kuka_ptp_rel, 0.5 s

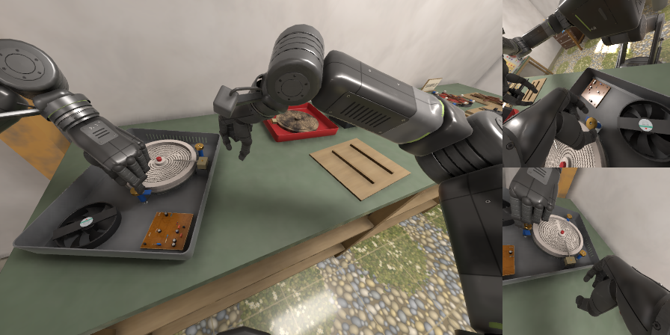R joints 119 36 -77 106 81 -77 40, 547 -55 132, 0 0 -100, 84 54 0, 19, tips 15 23 124, 15 70 126, 6 44 74, -10 40 67, -21 39 59. L joints 108 42 -70 85 125 -101 -72, 508 176 89, 0 0 -100, 56 83 0, 21, tips 15 -22 124, 15 -72 125, 6 -44 74, -10 -40 66, -21 -39 59. Torso joints 102. Base. Head -12 28. Camera 238 -18 385, 69 -18 -70, -19 -98 6

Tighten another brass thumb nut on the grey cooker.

R: GRIP(18.4)
L: PTP_REL {A1 -2.80, A2 3.90, A3 0.05, A4 5.35, A5 -2.87, A6 8.17, A7 8.42}
L: GRIP(7.8)
L: SET_thumb({thumb_x -0.2, thumb_y -10.5, thumb_z -2.0})
L: SET_index({index_x 1.2, index_y 11.8, index_z -2.4})
L: SET_middle({middle_x 0.1, middle_y 0.3, middle_z -1.5})
L: SET_ring({ring_x 0.1, ring_y -0.1, ring_z -1.8})
L: SET_little({little_x -0.3, little_y -1.0, little_z -2.1})
